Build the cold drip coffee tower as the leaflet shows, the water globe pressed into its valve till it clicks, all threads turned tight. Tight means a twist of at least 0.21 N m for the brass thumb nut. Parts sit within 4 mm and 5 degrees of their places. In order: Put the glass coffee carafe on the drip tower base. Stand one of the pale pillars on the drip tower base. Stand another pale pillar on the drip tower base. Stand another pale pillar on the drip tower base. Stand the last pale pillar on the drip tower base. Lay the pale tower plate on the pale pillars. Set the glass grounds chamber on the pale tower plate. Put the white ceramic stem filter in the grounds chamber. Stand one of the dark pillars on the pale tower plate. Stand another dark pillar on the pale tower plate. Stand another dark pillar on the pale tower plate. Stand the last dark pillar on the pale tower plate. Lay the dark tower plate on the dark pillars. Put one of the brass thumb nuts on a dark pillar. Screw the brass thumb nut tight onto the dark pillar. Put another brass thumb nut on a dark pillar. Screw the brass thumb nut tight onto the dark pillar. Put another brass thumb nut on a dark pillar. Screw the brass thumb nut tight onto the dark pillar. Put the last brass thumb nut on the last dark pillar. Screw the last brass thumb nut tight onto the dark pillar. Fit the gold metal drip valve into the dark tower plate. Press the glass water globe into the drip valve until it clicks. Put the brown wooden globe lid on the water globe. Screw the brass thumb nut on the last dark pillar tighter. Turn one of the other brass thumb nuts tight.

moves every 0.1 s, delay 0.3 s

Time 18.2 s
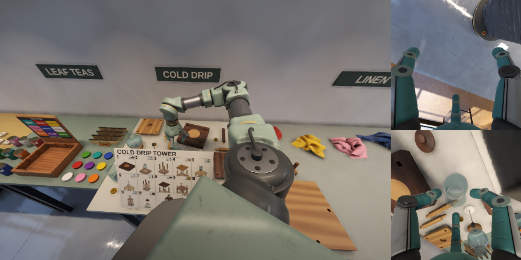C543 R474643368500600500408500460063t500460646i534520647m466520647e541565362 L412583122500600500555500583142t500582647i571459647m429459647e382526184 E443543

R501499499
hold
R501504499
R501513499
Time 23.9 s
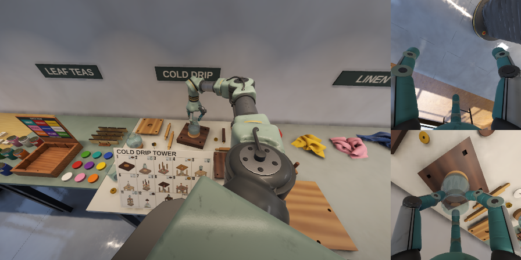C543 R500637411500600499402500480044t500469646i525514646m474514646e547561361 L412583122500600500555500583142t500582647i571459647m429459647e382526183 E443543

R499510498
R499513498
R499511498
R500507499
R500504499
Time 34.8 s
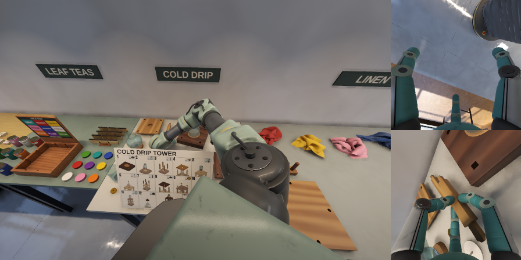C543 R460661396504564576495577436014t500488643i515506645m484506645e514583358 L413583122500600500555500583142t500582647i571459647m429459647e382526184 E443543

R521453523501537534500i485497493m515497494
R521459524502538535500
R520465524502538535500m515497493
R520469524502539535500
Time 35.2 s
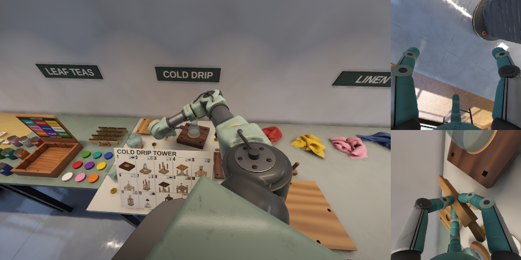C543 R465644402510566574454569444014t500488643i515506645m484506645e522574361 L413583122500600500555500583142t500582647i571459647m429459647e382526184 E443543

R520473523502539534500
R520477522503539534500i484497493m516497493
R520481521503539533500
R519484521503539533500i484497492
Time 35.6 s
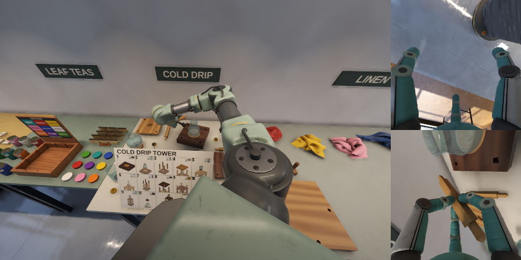C543 R471633410514570570413543475014t500488643i515506645m484507645e529569362 L413583122500600500555500583142t500582647i571459647m429459647e382526184 E443543

R519486520503540533500t500502499e508494500
R518488520504540533500e507495500
R517490519504541532500e504496500
R516493519504541532500e503497500
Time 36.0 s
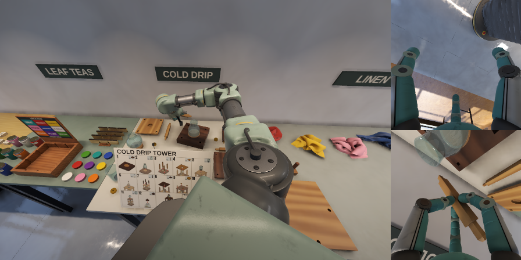C543 R478627417517574565402507518014t500489643i515506645m484507645e534567362 L413583122500600500555500583142t500582647i571459647m429459647e382526184 E443543

R516495518504541531500
R515497517505541531500
R514500516505542531500m516497492
R513504514505542530500i483497492
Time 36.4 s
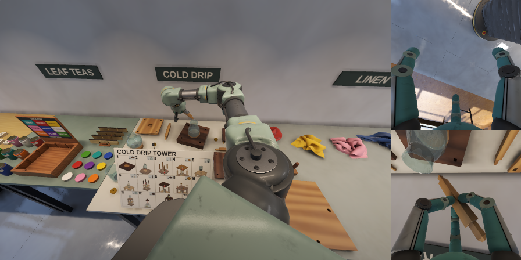C543 R483625423519578560424473559014t500489643i515506645m484507645e537566362 L413583122500600500555500583142t500582647i571459647m429459647e382526183 E443543

R511507512505542530500
R508511510504541529500
R505516506504537526500t500501500
R502519503504530521500
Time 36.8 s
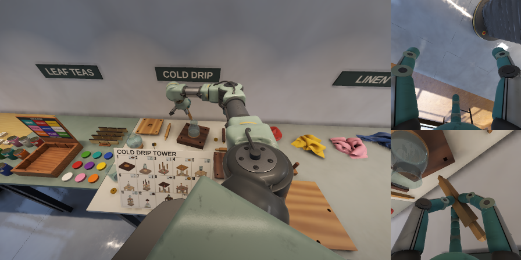C543 R487626429519581555472450582014t500489643i515506645m484507645e538566362 L413583122500600500555500583142t500582647i571459647m429459647e382526183 E443543

R500515500503520513500
R500508499502510507500
hold
hold
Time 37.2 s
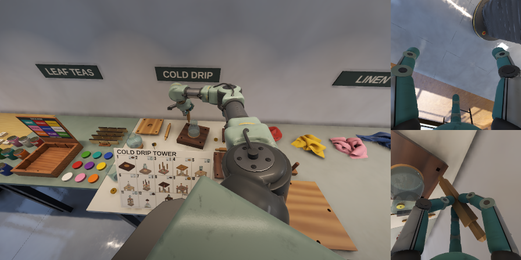C543 R489632431517584552520445581014t500488644i515506645m484507645e537568362 L413583122500600500555500583142t500582647i571459647m429459647e382526183 E443543

hold
hold
hold
R500503499500501499500m517497492
R500508499501502499500
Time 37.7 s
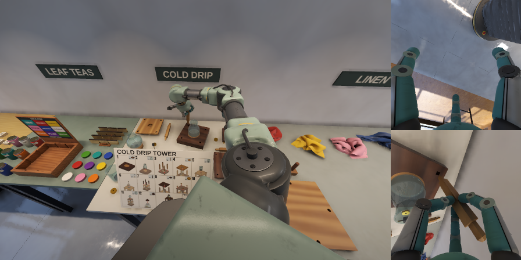C543 R489633431517584552526445580014t500488644i515506645m484507645e537569362 L413583122500600500555500583142t500582647i571459647m429459647e382526183 E443543

R500511498
R500511498502502499500
R500507498i483498492
R500504499
Rt500501500
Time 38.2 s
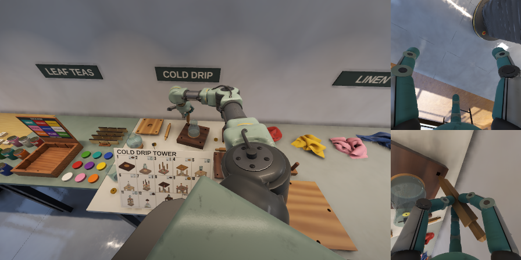C543 R489635431518583552527445579014t500488644i515506645m484507645e535570362 L413583122500600500555500583142t500582647i571459647m429459647e382526183 E443543

Rm516497493
hold
hold
R500499499m517497492
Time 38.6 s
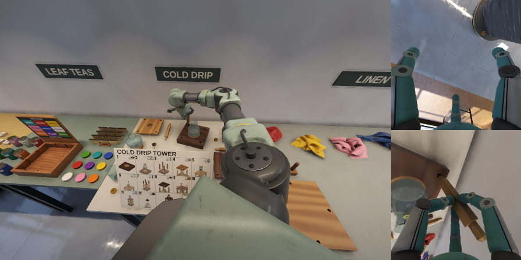C543 R488638431519583553528444578014t500488644i514506645m484507645e534572362 L413583122500600500555500583142t500582647i571459647m429459647e382526183 E443543

R500501499
R500502499
R501504498
R501506498
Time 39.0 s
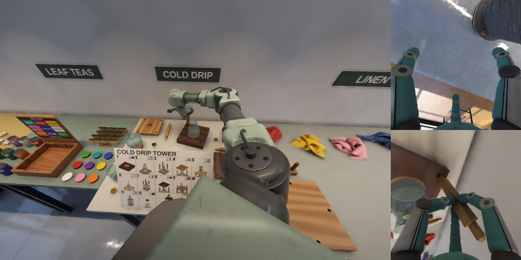C543 R488638431520583553528444578014t500488644i514506645m484507646e534572362 L413583122500600500555500583142t500582647i571459647m429459647e382526183 E443543

R501509498
R500510499
R500510499
R500510499t500500499
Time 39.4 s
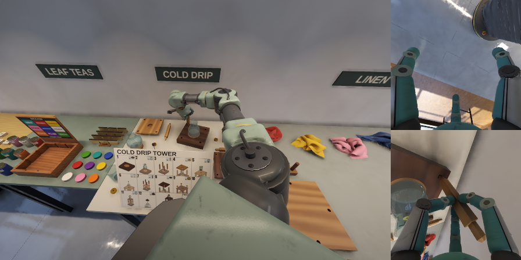C543 R488640431520583553528444578014t500488644i514506645m484507646e534573362 L413583122500600500555500583142t500582647i571459647m429459647e382526183 E443543

R501510499
R501508499m517498492
R501505499
Rt500500501
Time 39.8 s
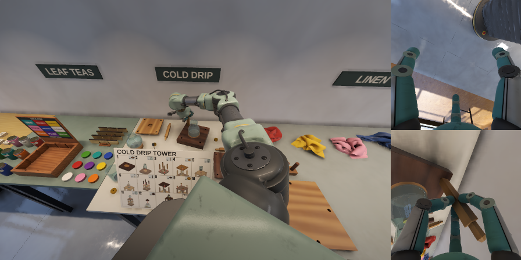C543 R488644431520583553528444578014t500488643i514506645m484507646e533574361 L413583122500600500555500583142t500582647i571459647m429459647e382526183 E443543

hold
hold
hold
Ri488497494m512497495
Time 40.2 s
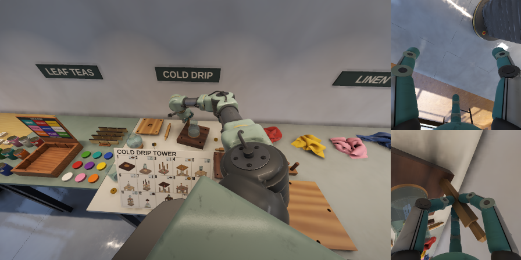C543 R488646431520583553528444578014t500488644i514506645m484507645e532575361 L413583122500600500555500583142t500582647i571459647m429459647e382526184 E443543

Ri495499499m504499499
Rt500499500i501500500m499500500
Rt500498500i502501500m498501500
Rt500496500i503502500m498502500
Rt500495500i503502500m497502500
R501499499t500490501i506505500m494505500
Rt500490502i505505501m496504501
hold
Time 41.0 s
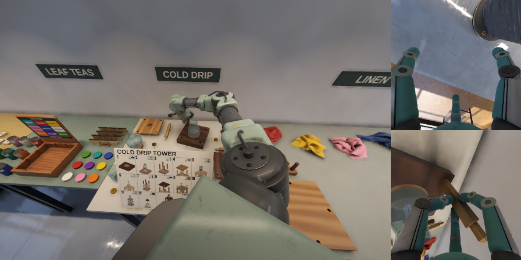C543 R488646431520583553528444578019t500486644i517507646m482508646e532576361 L412583122500600500555500583142t500582647i571459647m429459647e382526184 E443543

Ri502502501
R500498499t500498501
R500495497i501501500e498496501
R499490495
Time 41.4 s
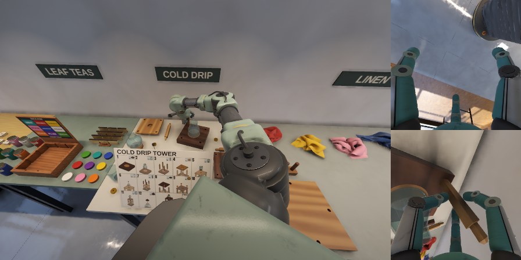C543 R488646431519583553528444578035t500475646i522512646m477513647e532576361 L413583122500600500555500583142t500582647i571459647m429459647e382526183 E443543

R498483492
R497478490
R496471487
R496464483500499499500
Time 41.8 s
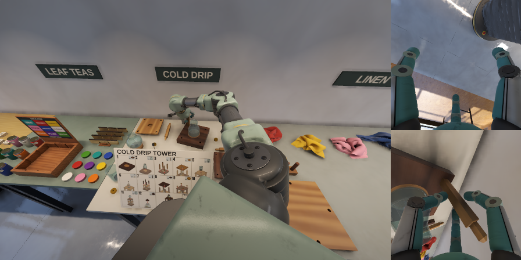C543 R488646430520583553527444578037t500473647i523513647m477513647e532574361 L413583122500600500555500583142t500582647i571459647m429459647e382526183 E443543

R501454475499492493500
R507446467497483487500
R509448463495472479500
R506455463494464474500
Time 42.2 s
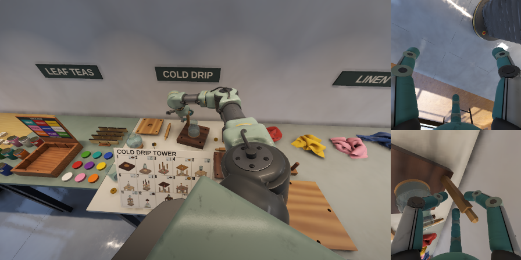C543 R487638427519583553527444578038t500473647i523513647m477513647e535571362 L413583122500600500555500583142t500582647i571459647m429459647e382526183 E443543

R500468466493459471500
R494480470493457470500
R490491474493457469500
R487499477494457469500
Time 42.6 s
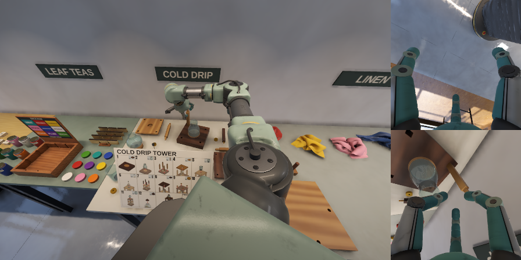C543 R489622416521581555496445583038t500473647i523514647m477513647e543564362 L413583122500600500555500583142t500582647i571459647m429459647e382526184 E443543

R484506480494457469500e486502502
R482511483494457469500
R479515486495458468500
R478519488495458468500
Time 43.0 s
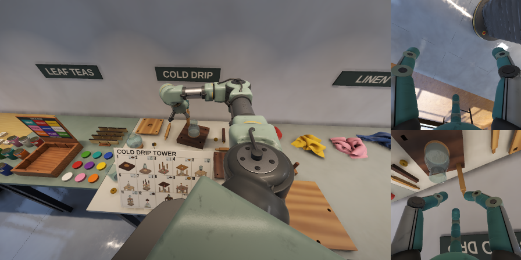C543 R486617408520578559441462571038t500473647i523514647m477513647e543563362 L412583122500600500555500583142t500582647i571459647m429459647e382526184 E443543

R476524491496458467500
R476527493496458467500
R474530496496458467500
R474532498496458467500
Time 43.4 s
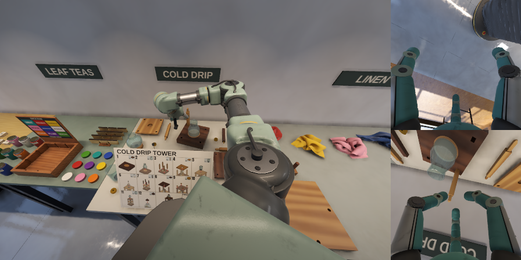C543 R479622403518575564407493535038t500473647i523514647m477513647e538565362 L412583122500600500555500583142t500582647i571459647m429459647e382526184 E443543

R473535501497459466500
R472537504498459466500e468516496
R471539508499459465500e465516495
R470541512499459465500
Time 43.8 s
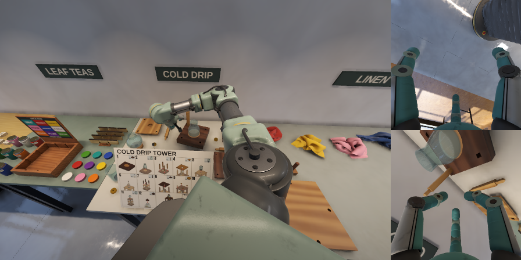C543 R471631402515572568405530489038t500473647i523514647m477513647e530570362 L413583122500600500555500583142t500582647i571459647m429459647e382526184 E443543

R470544517500460464500
R470545522501461465500
R474541525502466469500
R478534525502473475500
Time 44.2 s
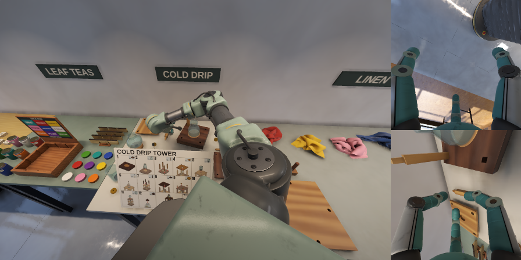C543 R461644405510569572438561451038t500473647i523514647m477513647e520575361 L413583122500600500555500583142t500582647i571459647m429459647e382526184 E443543

R486521518501482484500
hold
R499502504
hold
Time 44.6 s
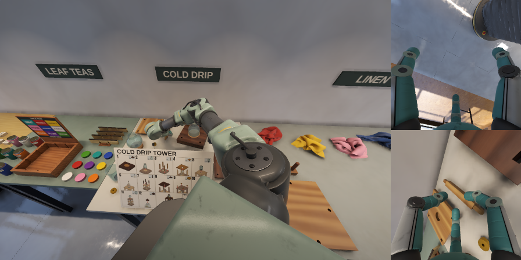C543 R452658412506565576486576436038t500473647i523514647m477513647e508582357 L413583122500600500555500583142t500582647i571459647m429459647e382526184 E443543

hold
R501499499
hold
hold
